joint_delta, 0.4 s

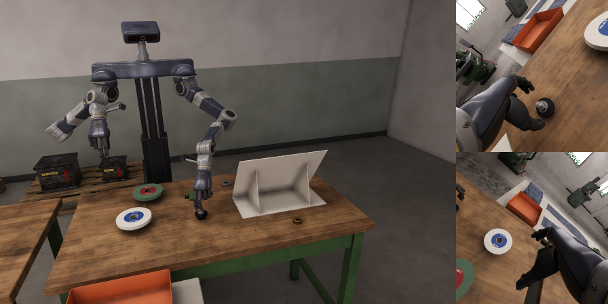R joints 51 63 -66 118 44 -98 45, 471 -191 320, 0 0 -100, 100 0 0, 96, tips 15 -12 123, 24 105 124, 6 106 125, -10 40 66, -21 39 60. L joints 42 57 -90 68 51 -42 14, 607 179 86, 0 0 -100, -94 34 0, 70, tips 15 -4 125, 24 -89 125, 6 -89 125, -10 -40 66, -22 -39 60. Torso joints 747. Base. Camera 1738 47 782, -90 21 -38, 24 97 -3

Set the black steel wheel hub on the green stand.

R500500500501500499500500t500500500i500500500m499500500r500500500l500500500 L498494499491501507494500t500500500i500500500m500500500r500500500l501500499 B500500500
